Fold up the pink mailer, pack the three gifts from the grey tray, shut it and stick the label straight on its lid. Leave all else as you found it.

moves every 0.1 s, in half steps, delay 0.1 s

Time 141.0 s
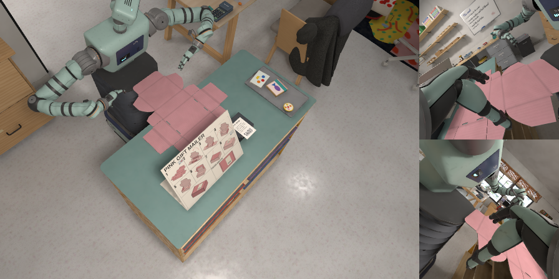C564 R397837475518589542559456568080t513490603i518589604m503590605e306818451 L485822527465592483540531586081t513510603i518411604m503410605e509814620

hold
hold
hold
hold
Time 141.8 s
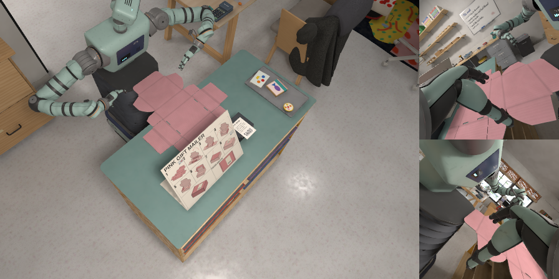C564 R397837475518589542559456568080t513490603i518589604m503590605e307818451 L485822526465592483540531586081t522507605i518408603m503408605e511815620

Lt531426466i504475480m500473488
Lt499433463m500477485
Lt483458475
Lt485482490i500497497
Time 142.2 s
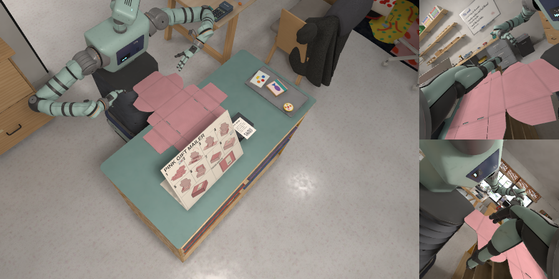C564 R397837475518589542559456568080t513490603i518589604m503590605e307818451 L484822526465592483540531586034t562426569i522383586m503376591e511814620

Lt490495499i501499499m500506505
Lt493504507i502507507m500541519
Lt489511512i502514511m501581502
Lt483515513i502518513m501581461
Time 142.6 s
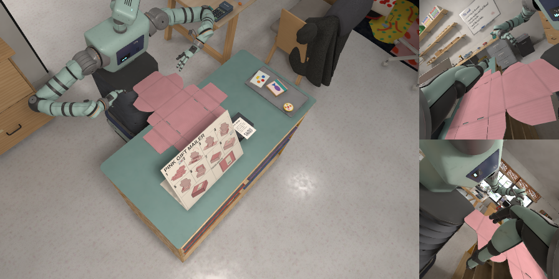C564 R397837475518589542559456568080t513490603i518589604m503590605e307818451 L484822526465592483540531586013t547418569i524386589m503400604e511814620

Lt483513508m501548451
Lt489508505i500509505
Lt494504501i499508504
Lt498502500m500500494
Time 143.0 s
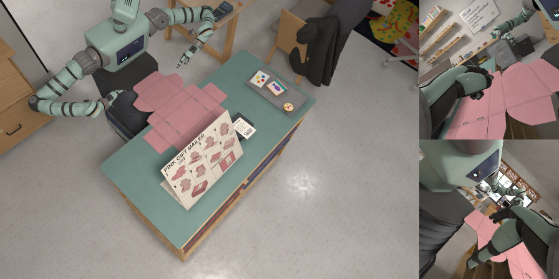C564 R397837475518589542559456568080t513490603i518589604m503590605e307818451 L484822526465592483540531586000t529433580i525403600m505466558e511814620

hold
Rt515507502i501506498m500503500
Rt540533497i502517491m500513497 Li500501500
Rt549558483i503524485m500527490
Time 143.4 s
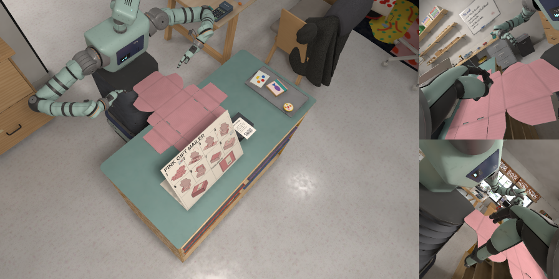C564 R397837475518589542559456568080t522493605i518592603m503592605e307818451 L484822526465592483540531586000t527434580i524407602m505466554e511814620

Rt531574466i504525480m500527488
Rt499567463m500522487
Rt484542475m500513490
Rt485518490i500503497m500506494
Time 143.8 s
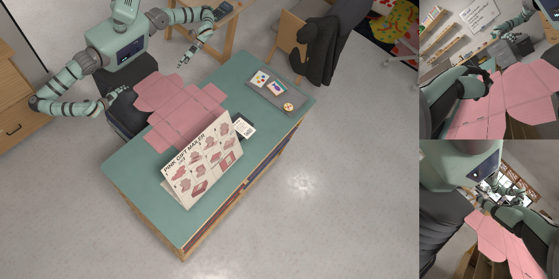C564 R397837475518589542559456568033t562574569i522617586m503624591e307818451 L484822526465592483540531586000t527434580i524408602m505466553e511814620

Rt490505499i501501499m500496503
Rt493496507i502493507m501455518
Rt489490512i502486511m501416499
Rt483485513i502482513m501420463
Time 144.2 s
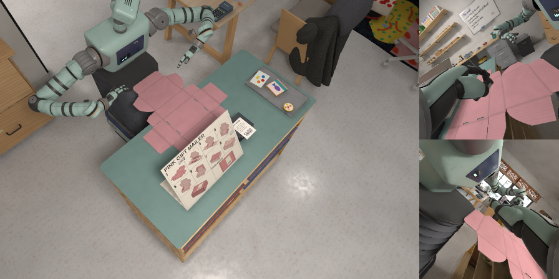C564 R397837475518589542559456568012t547582569i524614589m504598604e307818451 L484822526465592483540531586000t527434580i524408602m505466553e511814620

Rt483486510m500455452
Rt488493503i500491505
Rt494496500i499492504
Rm500500494
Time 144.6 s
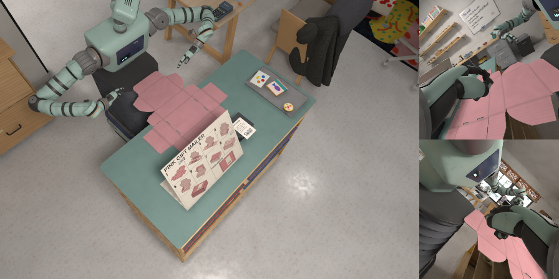C564 R397837475518589542559456568000t529568580i525597600m504534559e307818451 L484822526465592483540531586000t527434580i524408602m505466553e511814620

R499500504 L500498500
R503518509501498496500t500499500 L507508485500502500500
R507540517504498493500i500499500 L515520467499504502500
R511564525508498488500 L523530449501504504500
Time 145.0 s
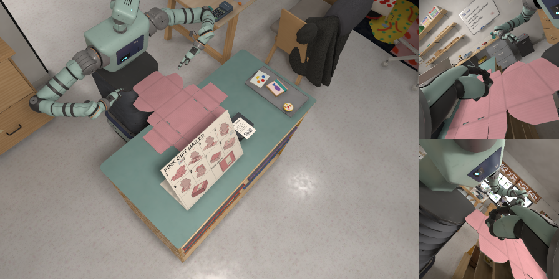C564 R398840476519588543558454568000t527566579i524593602m504534554e307820452 L486823524465592484541531586000t527434580i524408602m505466553e511815619

R513582532511496485500 L527538437501504503500
R515586537509494486500 L528540436499506502500
R519580538506496487500 L528540436499506502500
R522562535504498493500 L530540436499506502500
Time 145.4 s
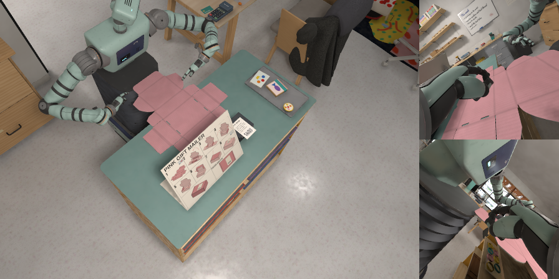C564 R402858483527582550550444565000t528566579i524592602m504534554e309836459 L492832510461591486544532584000t527434580i524408602m505466553e515823605

R525546532 L530540434499506502500
R526530530500500500500 L530540434499506502500
R527518528 L530542434499504502500
R525512527 L530540436499504504500
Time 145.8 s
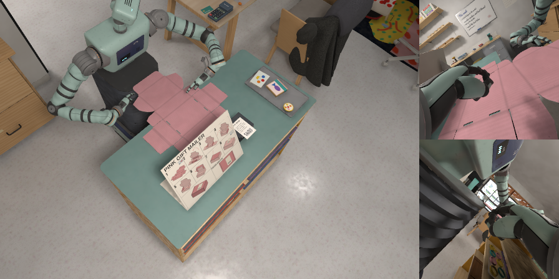C564 R408868490528580552549441565000t528566579i524592602m504534554e314846464 L499842495458590489548533582000t527434580i524408602m505466553e515829589

R521508524 L530540436499506502500
R512502515 L530540434499506502500
L530540436499504502500
L526538441499504502500
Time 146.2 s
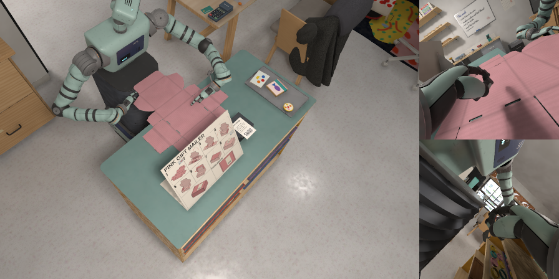C564 R411870494528581552549441565000t528566579i524592602m504534554e318850465 L505852481455589491551534579000t527434580i524408602m505466553e513831571

L521534450499504502500
L511528472
L504524493
L502520501
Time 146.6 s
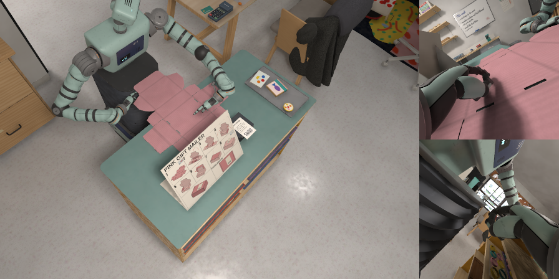C564 R411870494528581552549441565000t528566579i524592602m504534554e318850465 L509860472453588492552535578000t527434580i524408602m505466553e508829556

L501518503
hold
hold
Li499503501
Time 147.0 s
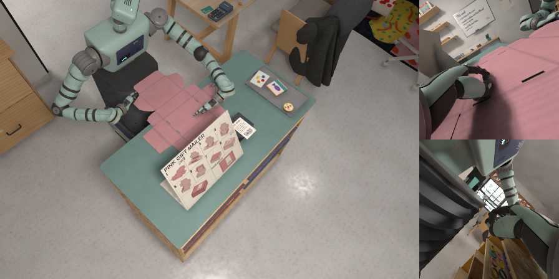C564 R411870494528581552549441565000t528566579i524592602m504534554e318850465 L509862472453588491552535578000t527434580i525406601m505466553e507830555

hold
Li498503502m500501501
hold
Lt500501500i498504502m500501502
R502498501 Li498503501
hold
Li498504501
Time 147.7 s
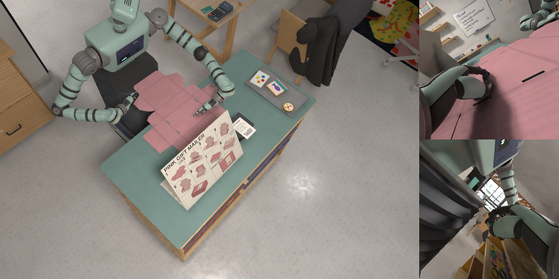C564 R411870494528581552549441565000t528566579i524592602m504534554e319851465 L509862472453588491552535578000t527435579i525406601m505466553e507830555

Li498505502
Li497505502
R499488502 Li497506502m499500502
R499470502497500501500
R502450501
R507432498497500501500e512482464 Li497506502
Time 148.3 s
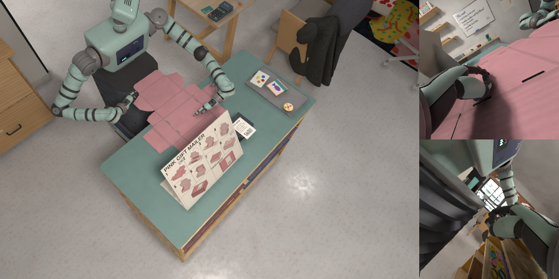C564 R411867494528581551549442565000t528566579i524592602m504534554e319849463 L509862472453588491552535578000t527435579i525406601m504466553e507830555

R513414492497500503500e522474446 L499508502
R519396487494500504500e535458427 Li497507503m500500502
R525386481495502503500i500502500e545448422
R530386474496504501500i500502499
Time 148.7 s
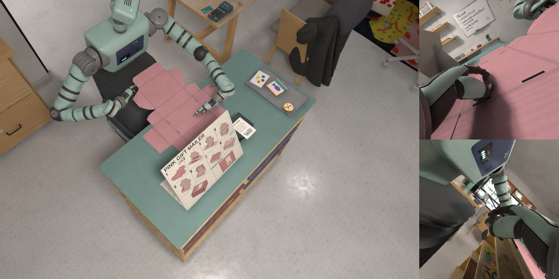C564 R414849492526584548550446567000t528566579i524591602m504534554e323842452 L509862472453588491552536578000t528435579i524406601m504466553e507830555

R536390468496508499500
R543394460495512496500
R550400451495512496500i500503499 Lm501500502
R557410443495512496500i500504499 Li497508502
